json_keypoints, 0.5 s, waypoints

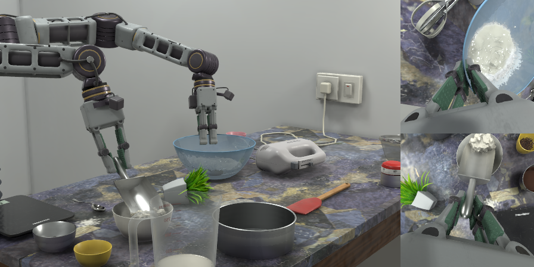R 719 119 125, 34 4 -94, -42 -89 -19, 21. L 595 585 82, 27 -23 -93, 72 -60 36, 6. Camera 1694 -742 472, -63 74 -21, 76 65 0
{"right": {"points": [678.8, 114.7, 237.7, 728.1, 137.5, 128.7, 710.8, 101.1, 121.0]}, "left": {"points": [562.1, 612.6, 193.8, 604.4, 577.2, 86.4, 585.6, 592.8, 77.0]}}

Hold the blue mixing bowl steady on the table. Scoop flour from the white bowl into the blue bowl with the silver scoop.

{"right": {"points": [703.0, 43.3, 282.1, 710.3, 86.2, 169.8, 704.9, 67.8, 164.2]}, "left": {"points": [560.1, 612.8, 195.2, 601.3, 578.6, 87.3, 587.0, 590.5, 80.0]}}
